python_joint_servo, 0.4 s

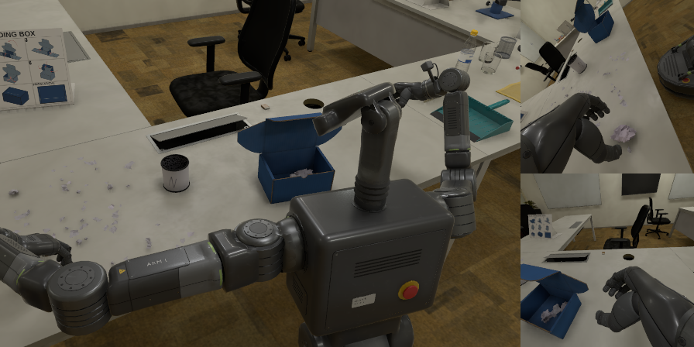R joints 63 43 3 86 73 -99 27, 561 -349 262, 0 64 -76, 100 0 0, 37, tips 15 21 124, 21 73 125, 4 72 125, -12 73 122, -28 75 109. L joints 92 100 -90 62 132 -87 -96, 296 658 80, 0 0 -100, -58 82 0, 63, tips 15 -8 124, 21 -86 126, 4 -86 125, -13 -86 122, -28 -88 109. Torso joints 180. Base. Camera -514 435 963, 74 -27 -61, -29 -95 6
right.servo_j([1.094, 0.747, 0.059, 1.505, 1.278, -1.734, 0.465])
right.gripper.move(0.037)
right.move_thumb(0.015, 0.021, 0.124)
right.move_index(0.021, 0.073, 0.125)
right.move_middle(0.004, 0.072, 0.125)
right.move_ring(-0.012, 0.073, 0.122)
right.move_little(-0.028, 0.075, 0.109)
left.servo_j([1.601, 1.739, -1.565, 1.076, 2.299, -1.520, -1.674])
left.gripper.move(0.063)
left.move_thumb(0.015, -0.008, 0.124)
left.move_index(0.021, -0.086, 0.126)
left.move_middle(0.004, -0.086, 0.125)
left.move_ring(-0.013, -0.086, 0.122)
left.move_little(-0.028, -0.088, 0.109)
torso.move(0.180)
base.move(0.000, 0.000, 0.000)

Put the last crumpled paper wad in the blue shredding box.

right.move_thumb(0.015, 0.020, 0.124)
right.move_index(0.021, 0.072, 0.125)
left.servo_j([1.555, 1.714, -1.675, 1.054, 2.391, -1.424, -1.765])
left.gripper.move(0.088)
left.move_thumb(0.015, 0.005, 0.124)
left.move_index(0.021, -0.098, 0.126)
left.move_middle(0.004, -0.098, 0.125)
left.move_ring(-0.013, -0.099, 0.122)
left.move_little(-0.028, -0.098, 0.105)
